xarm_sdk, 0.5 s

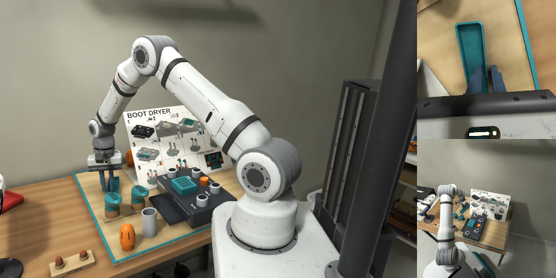R 526 -386 29, -1 5 -100, 98 21 0, 16. Base. Camera 228 565 574, -6 -94 -35, -100 5 3
arm.set_servo_cartesian([526.1, -386.5, 28.6, -179.8, -3.1, 101.9])
arm.set_gripper_position(124)
base.move(0.0, 0.0, 0.0)

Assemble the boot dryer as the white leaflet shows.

arm.set_servo_cartesian([526.2, -386.4, 29.1, -179.8, -3.1, 101.9])
arm.set_gripper_position(0)
